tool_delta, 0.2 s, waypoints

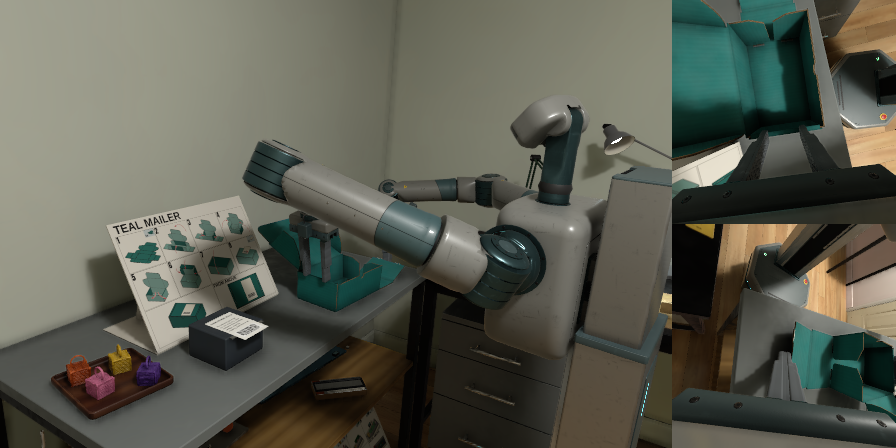R 196 567 1604, -3 80 -60, -52 -52 -68, 0. L -28 497 1298, 9 99 12, 79 0 -61, 56. Camera 1369, 1 27 96, 100 -5 0

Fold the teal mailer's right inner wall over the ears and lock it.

R493535512479500493500 L498500515500499501500
